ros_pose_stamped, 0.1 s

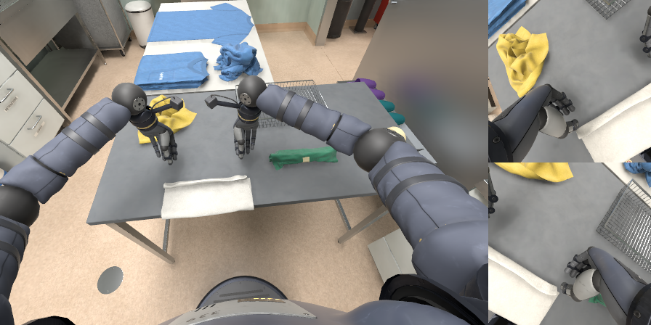R 539 -37 914, -54 7 -84, 84 6 -54, 18, tips 15 30 125, 21 64 126, 4 63 125, -13 64 122, -27 66 109. L 537 184 917, -53 -8 -84, -85 4 53, 16, tips 15 -31 125, 21 -62 125, 4 -62 125, -13 -63 122, -28 -65 109. Base. Head -6 54. Camera 122 -7 1441, 58 -6 -81, -10 -99 0
right_pose: {position: {x: 0.5386, y: -0.0372, z: 0.9143}, orientation: {x: -0.665, y: -0.691, z: 0.169, w: 0.227}}
right_gripper: {position: 0.0184}
right_thumb: {thumb_x: 0.0149, thumb_y: 0.0300, thumb_z: 0.1246}
right_index: {index_x: 0.0207, index_y: 0.0636, index_z: 0.1255}
right_middle: {middle_x: 0.0040, middle_y: 0.0632, middle_z: 0.1253}
right_ring: {ring_x: -0.0125, ring_y: 0.0639, ring_z: 0.1220}
right_little: {little_x: -0.0274, little_y: 0.0656, little_z: 0.1095}
left_pose: {position: {x: 0.5367, y: 0.1836, z: 0.9168}, orientation: {x: 0.674, y: -0.684, z: -0.164, w: 0.228}}
left_gripper: {position: 0.0164}
left_thumb: {thumb_x: 0.0154, thumb_y: -0.0309, thumb_z: 0.1246}
left_index: {index_x: 0.0209, index_y: -0.0623, index_z: 0.1251}
left_middle: {middle_x: 0.0044, middle_y: -0.0623, middle_z: 0.1250}
left_ring: {ring_x: -0.0126, ring_y: -0.0630, ring_z: 0.1217}
left_little: {little_x: -0.0279, little_y: -0.0649, little_z: 0.1093}
base: {forward: 0.0000, left: 0.0000, turn_left: 0.000}
head: {pan: -0.102, tilt: 0.948}

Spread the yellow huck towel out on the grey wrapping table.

right_pose: {position: {x: 0.5399, y: -0.0376, z: 0.9169}, orientation: {x: -0.667, y: -0.692, z: 0.161, w: 0.225}}
right_gripper: {position: 0.0203}
right_thumb: {thumb_x: 0.0150, thumb_y: 0.0271, thumb_z: 0.1245}
right_index: {index_x: 0.0207, index_y: 0.0665, index_z: 0.1255}
right_middle: {middle_x: 0.0040, middle_y: 0.0662, middle_z: 0.1253}
right_ring: {ring_x: -0.0125, ring_y: 0.0668, ring_z: 0.1220}
right_little: {little_x: -0.0273, little_y: 0.0686, little_z: 0.1094}
left_pose: {position: {x: 0.5387, y: 0.1855, z: 0.9170}, orientation: {x: 0.676, y: -0.683, z: -0.161, w: 0.225}}
left_gripper: {position: 0.0181}
left_thumb: {thumb_x: 0.0154, thumb_y: -0.0285, thumb_z: 0.1245}
left_index: {index_x: 0.0209, index_y: -0.0653, index_z: 0.1251}
left_middle: {middle_x: 0.0044, middle_y: -0.0652, middle_z: 0.1250}
left_ring: {ring_x: -0.0126, ring_y: -0.0656, ring_z: 0.1217}
left_little: {little_x: -0.0279, little_y: -0.0675, little_z: 0.1093}
base: {forward: 0.0001, left: 0.0000, turn_left: 0.000}
head: {pan: -0.105, tilt: 0.947}
